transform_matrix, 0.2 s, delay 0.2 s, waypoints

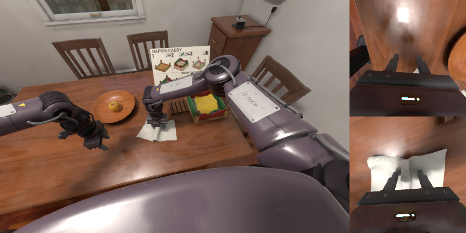R 494 9 20, 0 0 -100, -23 -97 0, 56. L 403 273 118, 0 0 -100, 100 0 0, 49. Base. Head -12 56. Camera 126 -13 666, 54 -12 -83, -21 -98 0
right matrix: 0.974 -0.228 0.002 0.494 -0.228 -0.974 0.005 0.009 0.001 -0.005 -1.000 0.020; gripper: 0.056
left matrix: 0.000 1.000 0.004 0.403 1.000 0.000 -0.002 0.273 -0.002 0.004 -1.000 0.118; gripper: 0.049
base: 0.000 0.000 0.000
head: -0.208 0.976

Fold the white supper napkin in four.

right matrix: 0.970 -0.244 0.001 0.465 -0.244 -0.970 0.003 0.018 0.000 -0.003 -1.000 0.019
left matrix: 0.008 1.000 0.006 0.402 1.000 -0.008 -0.001 0.274 -0.001 0.006 -1.000 0.118
